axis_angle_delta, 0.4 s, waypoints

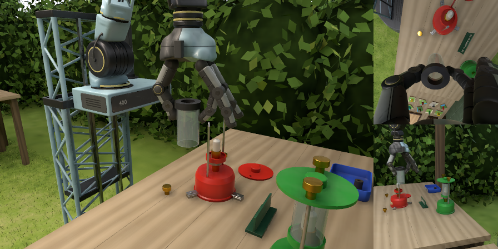R 565 -220 275, 1 0 -100, 96 28 1, 44, tips 0 -36 176, 30 105 172, 0 32 178, -30 99 175. Camera 876 -686 426, -53 79 -31, 83 56 0

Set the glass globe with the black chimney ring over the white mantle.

position: -0.1 8.9 5.4; rotation: 0.60 0.79 0.13 0.4; gripper: 3.0; thumb: 0.0 1.3 -0.3; index: 0.0 0.2 -0.2; middle: 0.0 -1.8 -0.5; ring: 0.0 -0.2 0.0
